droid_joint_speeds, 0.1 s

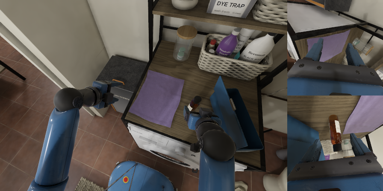R joints -13 -16 127 -2 -64 3, 517 -132 1049, 70 13 -71, -18 98 0, 80. L joints 10 -21 137 15 -73 -102, 476 220 1074, 66 -14 -73, 74 0 67, 64. Torso joints 831. Base. Camera 255 -26 1555, 44 22 -87, 37 -93 -5

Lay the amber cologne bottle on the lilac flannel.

[0.03, 0.16, -0.39, 0.02, 0.22, -0.02, 0.15, -0.01, 0.02, -0.02, -0.01, -0.01, 0.01, 0.32, -0.001, 0.000, 0.000, 0.00]
